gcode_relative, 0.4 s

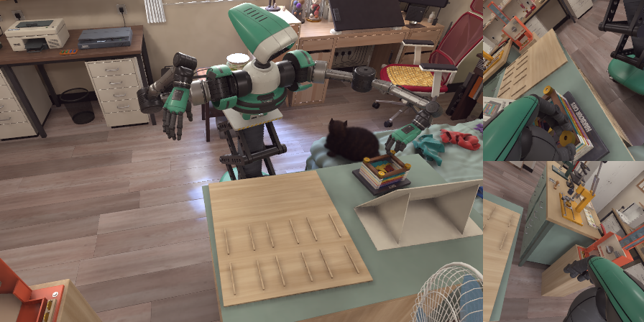R 327 -450 309, 0 0 -100, 76 -65 0, 96, tips 15 -12 123, 21 106 124, 4 106 125, -13 107 122, -28 104 102. L 582 378 103, 1 0 -100, 15 99 1, 17, tips 16 -31 124, 24 -62 126, 6 -64 125, -10 -42 56, -22 -42 51. Base. Camera 1212 -638 925, -68 32 -66, 42 91 0

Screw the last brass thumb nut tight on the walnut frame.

T2 G91 G1 X-0.4 Y-0.1 Z0.0 A-0.4 B0.2 C-2.5 S1.3
T2 M100 (thumb) -0.2 1.0 0.7
T2 M100 (ring) 0.4 -1.1 -0.7
M100 (base) 0.0 0.1 0.0
